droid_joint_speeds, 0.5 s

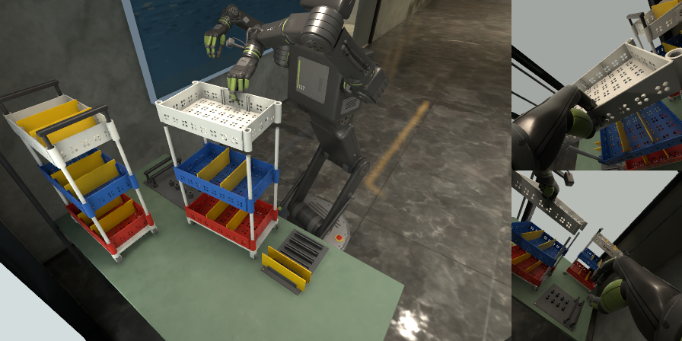R joints 102 125 -69 118 128 -67 -29, 273 -449 586, 36 17 -92, 83 39 39, 25, tips 15 27 124, 24 66 125, 6 67 125, -10 40 66, -22 39 60. L joints 132 -1 -101 102 85 -102 123, 424 -36 574, 24 13 -96, -85 -44 -28, 0, tips 15 -38 123, 24 -49 125, 6 -51 124, -10 -43 56, -22 -42 51. Torso joints 470. Base. Camera 876 738 1002, -43 -63 -64, -81 58 -2

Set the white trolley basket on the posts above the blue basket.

[0.00, 0.00, 0.00, 0.00, 0.00, 0.00, 0.00, 0.74, 0.000, 0.000, 0.000, 0.000, 0.000, 0.000, 0.000, 0.000, 0.000, 0.000, 0.000, 0.000, 0.000, 0.000, 0.000, -0.04, -0.01, -0.03, 0.05, -0.04, 0.02, 0.05, 1.00, 0.000, 0.000, 0.000, 0.000, 0.000, 0.000, 0.000, 0.000, 0.000, 0.000, 0.000, 0.000, 0.000, 0.000, 0.000, 0.000, 0.000, 0.000, 0.000]
